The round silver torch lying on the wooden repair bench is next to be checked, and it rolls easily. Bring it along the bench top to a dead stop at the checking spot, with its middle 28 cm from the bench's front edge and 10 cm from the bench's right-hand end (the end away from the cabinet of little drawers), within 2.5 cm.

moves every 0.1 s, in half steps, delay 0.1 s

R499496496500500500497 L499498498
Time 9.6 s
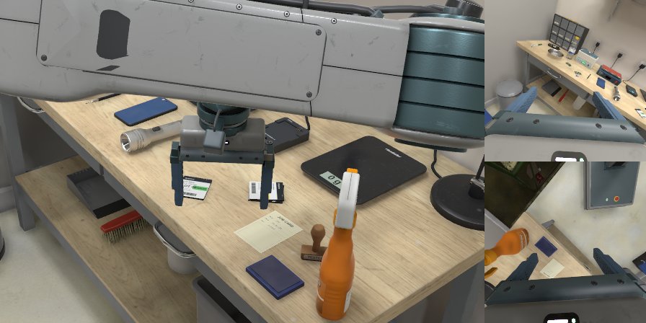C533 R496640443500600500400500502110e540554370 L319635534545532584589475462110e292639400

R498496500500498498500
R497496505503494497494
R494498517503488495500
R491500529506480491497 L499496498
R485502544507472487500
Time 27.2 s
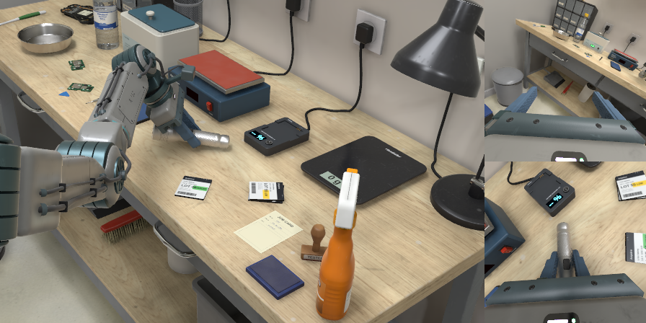C533 R482682557556582513499516401029e445640459 L319678534545532584589475462110e292681399

R552496472523540500500
R560496474525542498500
R567494480525544498500
R570494483526544496500
R577496482524546494500
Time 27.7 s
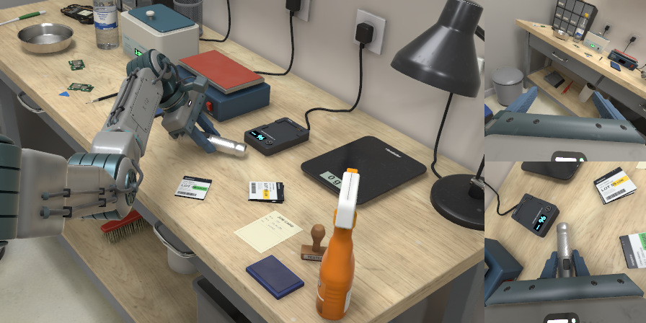C533 R492682552559580510474530408029e451643456 L319678534545532584589475462110e292681399

R583496476522546493500
R587496466518548492500
R595496450514550493500
R599496434510550494500
R604494417505548497500
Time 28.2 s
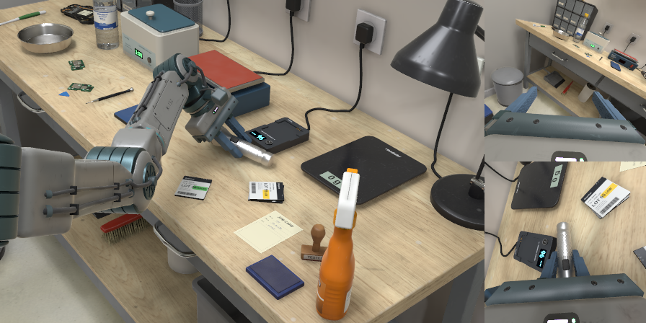C533 R508682547564577501449544426028e458640457 L319678534545532584589475462110e292681399

R605494405502546499500
R601494396498542501500
R596496390495540503500
R593496387493532504500
R587496384491526504500
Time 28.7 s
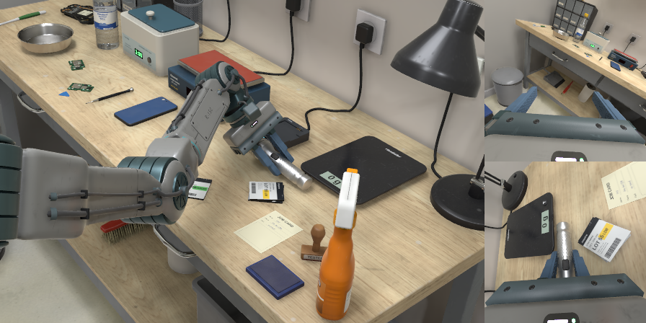C533 R528682530562576482429545445028e471641452 L319678534545532584589475462110e292681399

R584496381488516505500
R581498378485506509500
R581498378483496510500
R582498381481490512500
R585498383479486511500
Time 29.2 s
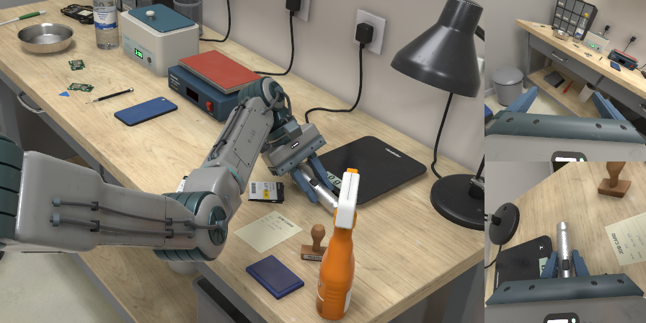C533 R546683507556577470422537450028e486648437 L319678534545532584589475462110e292681399

R588498388478486513500
R595500396476490513500
R596500405475496510500
R591500424476500506500
R578500444480504505500
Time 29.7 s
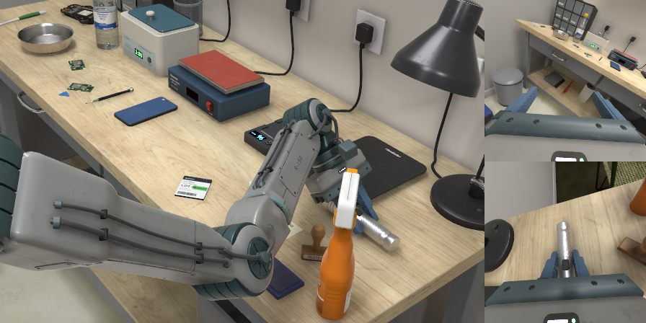C533 R564683486552576462424522439028e501649423 L319678534545532584589475462110e292681400

R559498463485504502500
R539498475489504501500
R522500485
hold
hold
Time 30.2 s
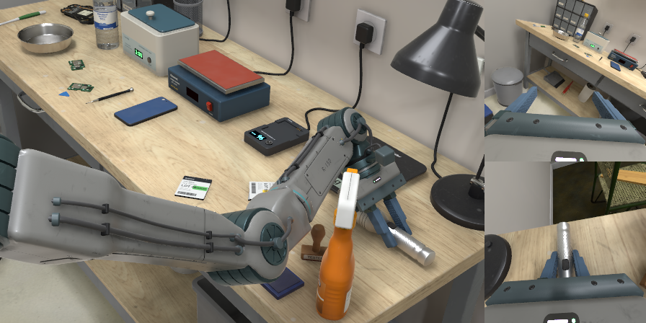C533 R576684478549573453422514439028e505643424 L319678534545532584589475462110e292681400

hold
R499498498498500500500
R499498498
hold
R499496498500500500500
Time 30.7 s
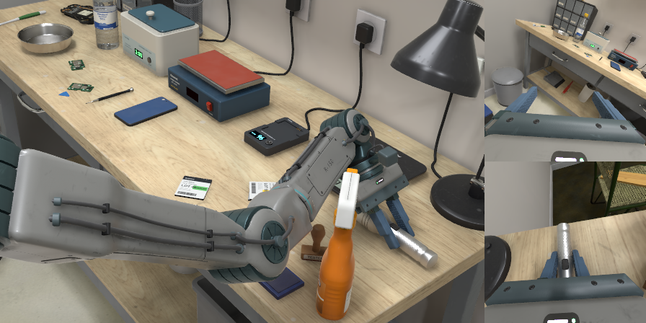C533 R576684478549573453422513439028e505643424 L319678534545532584589475462110e292681400

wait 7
R499496498500500500523
hold
hold
hold
hold
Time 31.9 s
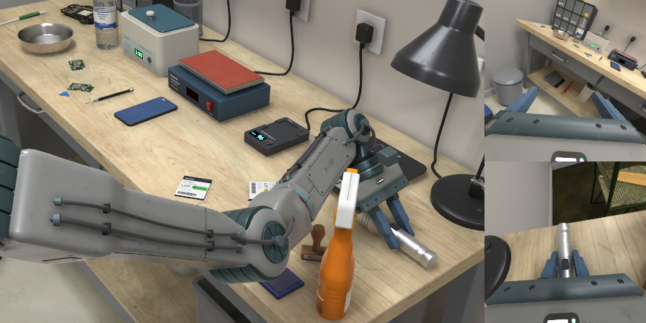C533 R576684478549573453422513439028e505643424 L319678534545532584589475462110e292681400

hold
hold
R496492501
R493486502500500498500
R485468509
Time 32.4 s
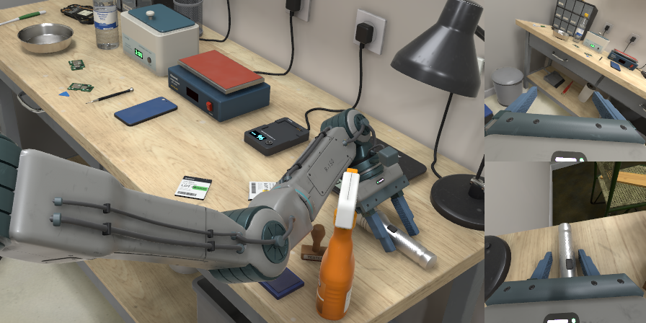C533 R576684478549573453422513439051e505643424 L319678534545532584589475462110e292681400

R477448517
R472426528
R470406538
R474400545
R482404547
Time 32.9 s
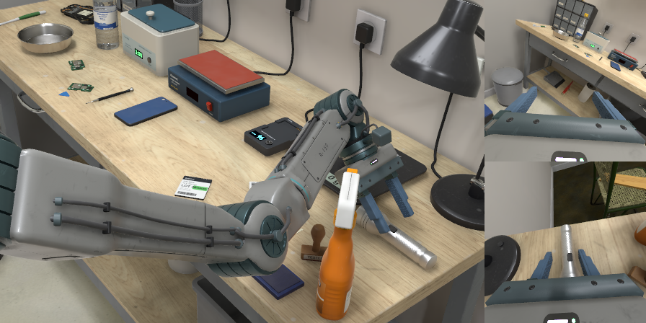C533 R573674482550573453422514439051e504641427 L319678534545532584589475462110e292681400

R492422541
R498444531
R501464519
hold
hold
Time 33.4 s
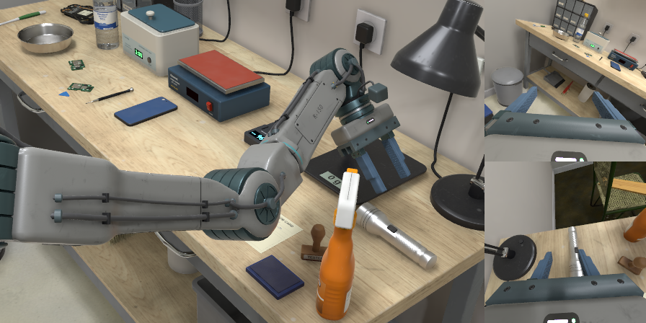C533 R571660490549573453422513439051e502633436 L319678534545532584589475462110e292681400

hold
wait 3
R496496499
R494496500
hold
R496496499
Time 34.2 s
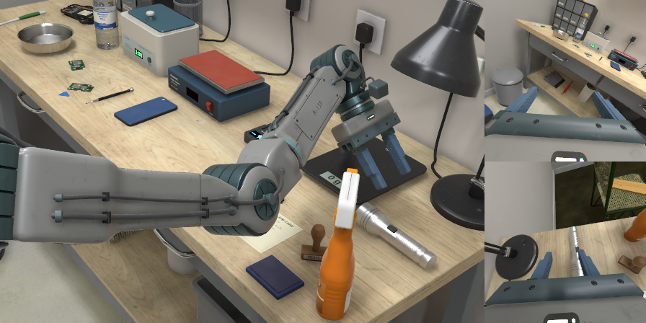C533 R571660490550573453422514439051e502633437 L319678534545532584589475462110e292681400

hold
hold
hold
hold
hold
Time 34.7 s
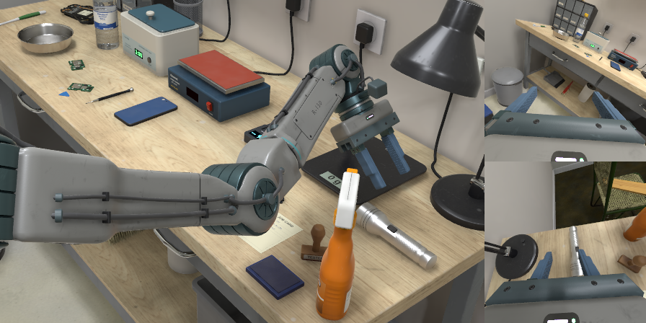C533 R571660491550573453422514439051e502633437 L319678534545532584589475462110e292681400

hold
hold
hold
hold
hold
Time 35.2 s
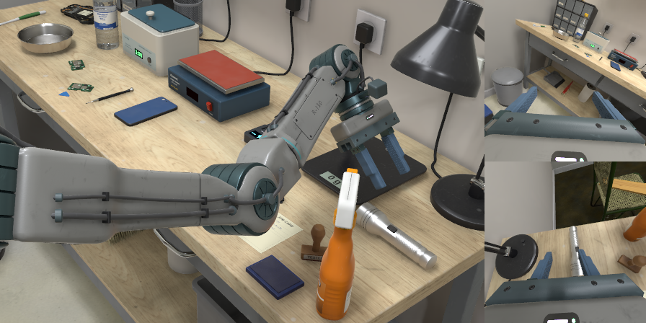C533 R571660491550573453422514439051e502633437 L319678534545532584589475462110e292681400

done
